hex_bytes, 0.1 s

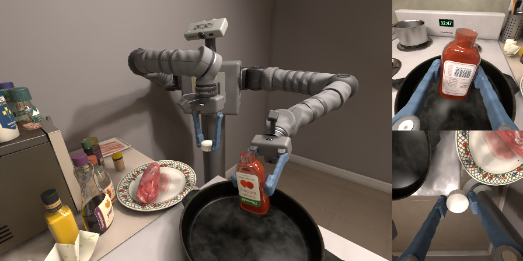R 21 283 565, -1 100 1, -81 -1 59, 40. L 115 293 369, -57 26 -78, -77 15 62, 64. Camera 442, -2 38 92, 100 6 0

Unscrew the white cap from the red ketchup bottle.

7ED7A18EE800800800C157E972885487D7F58298EA
